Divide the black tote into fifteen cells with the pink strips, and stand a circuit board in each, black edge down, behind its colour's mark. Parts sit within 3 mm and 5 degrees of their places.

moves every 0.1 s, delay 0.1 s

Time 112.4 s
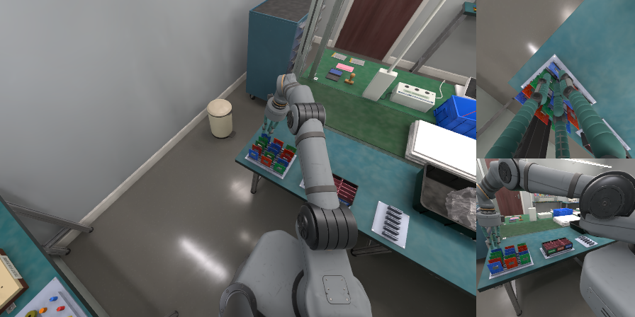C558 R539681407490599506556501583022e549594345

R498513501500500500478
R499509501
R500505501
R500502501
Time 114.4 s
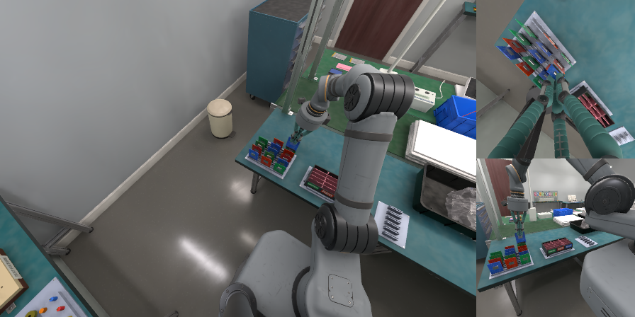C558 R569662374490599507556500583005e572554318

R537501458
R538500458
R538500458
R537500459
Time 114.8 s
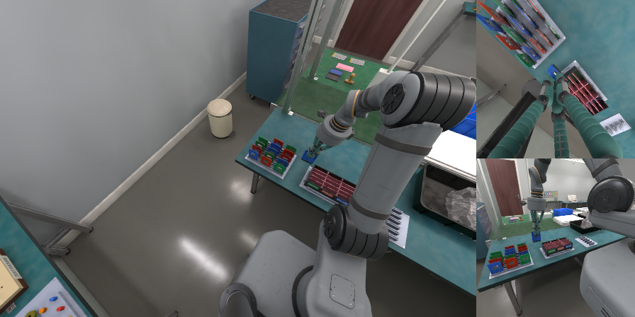C558 R583662358490599507556500583005e579549309

R537500459
R537500458
R538500458
R537500459
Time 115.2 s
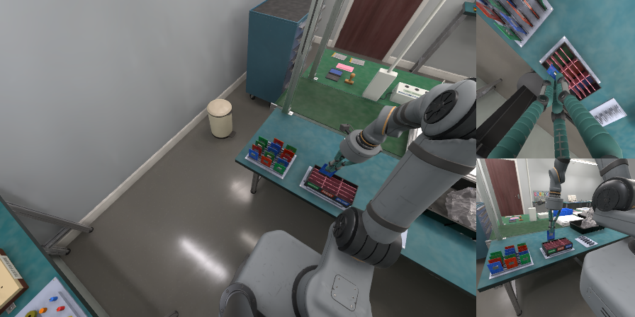C558 R601661338489599507556500583005e591545295

R537504460
R535510462
R526518471
R515524484
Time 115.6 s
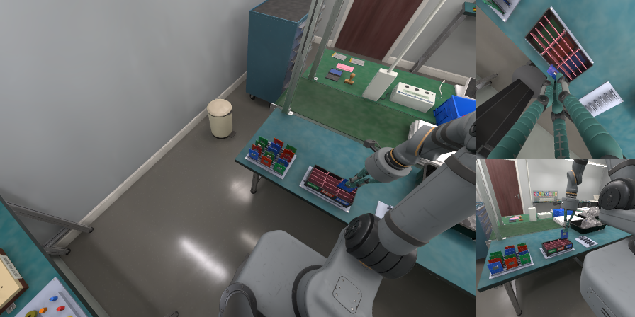C558 R616664322489599507556501583005e602545288

R505518494
R501507499
hold
hold
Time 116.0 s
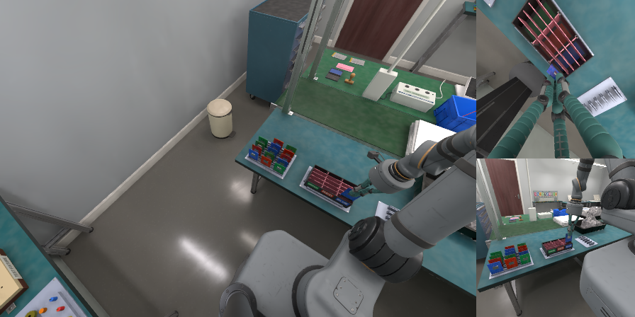C558 R619670318489599506556501583005e605547289

R500511502
R500522502
R500528502
R500526501
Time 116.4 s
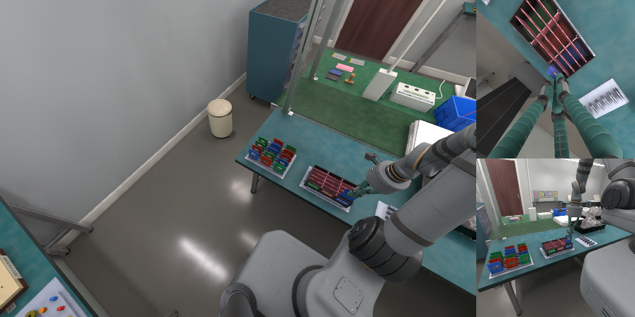C558 R619676319489599506556501583005e609552295

R500521500
R501514499
R501509499
R500505500
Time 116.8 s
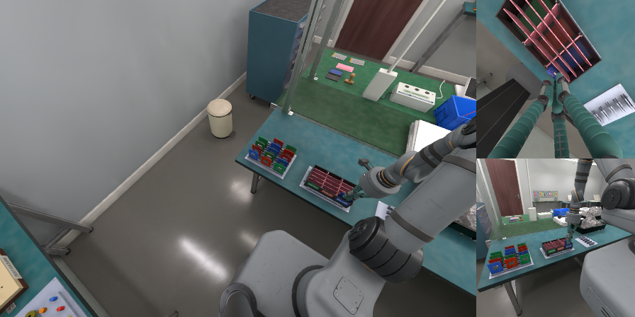C558 R619685319489599506556501583005e613556298

hold
R500500500500500500510
R500500500500500500507
hold
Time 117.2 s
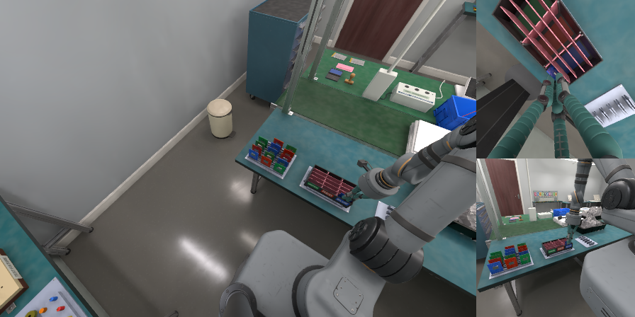C558 R619686319489599506556501583008e614557299

hold
hold
hold
hold
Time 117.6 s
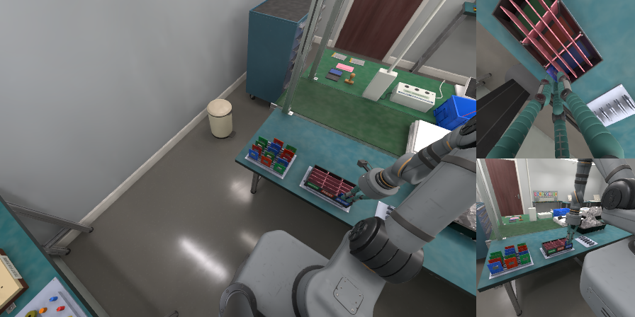C558 R619686319489599506556501583013e613557299

hold
hold
hold
hold
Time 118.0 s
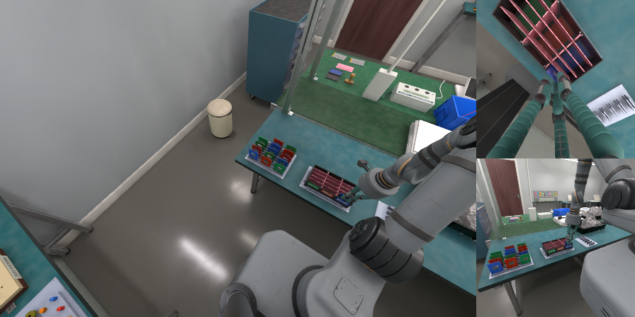C558 R619686319489599506556501583013e613557299

hold
hold
R501486500
R499473503500500500509
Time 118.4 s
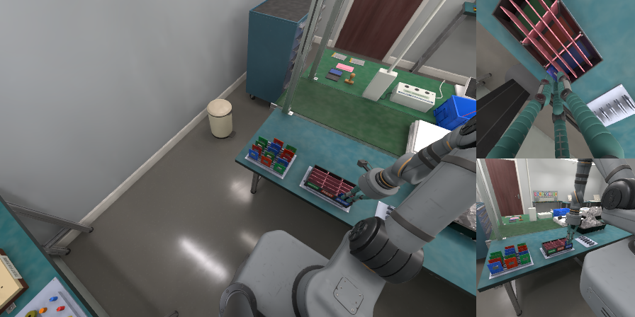C558 R619686319489599506556501583013e613557299

R486476516
R473486532499501499500
R465495542498500498500
R464500544498500498500
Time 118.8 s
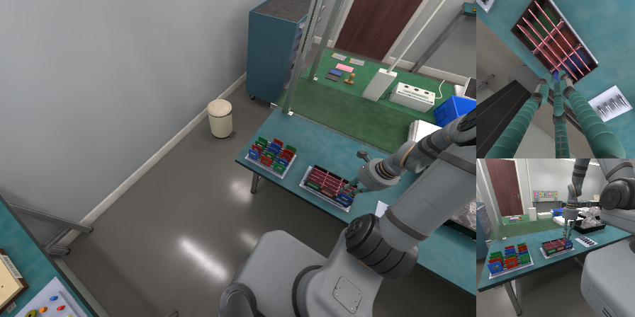C558 R612676328491599506556501583022e600551302

R464501542
R465500542499500499500
R465500543499500498500
R464501543
